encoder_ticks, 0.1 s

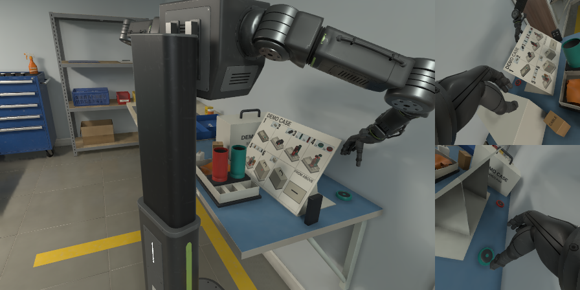R joints 60 58 -89 81 118 -37 -57, 510 -259 979, -6 10 -99, 54 84 5, 80, tips 13 -7 104, 17 85 105, 3 86 105, -11 86 102, -24 85 87. L joints 72 98 -94 118 -52 36 114, 382 327 1122, 11 -17 -98, -53 82 -20, 27, tips 13 -19 104, 20 -59 106, 5 -59 105, -8 -34 55, -18 -33 50. Torso joints 921. Base. Camera -456 -608 1357, 62 70 -36, 75 -66 3
2725,2702,1038,2968,3395,1624,1397,80,13,-7,104,17,85,105,3,86,105,-11,86,102,-24,85,87,2862,3158,982,3392,1459,2462,3349,27,13,-19,104,20,-59,106,5,-59,105,-8,-34,55,-18,-33,50,921,0,0,2048

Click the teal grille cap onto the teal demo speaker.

2667,2622,1014,2859,3366,1736,1401,79,13,-7,105,17,85,105,3,85,105,-11,86,102,-24,85,87,2862,3159,982,3392,1460,2463,3349,27,13,-19,104,20,-59,106,5,-59,105,-8,-34,55,-18,-33,49,920,0,0,2048
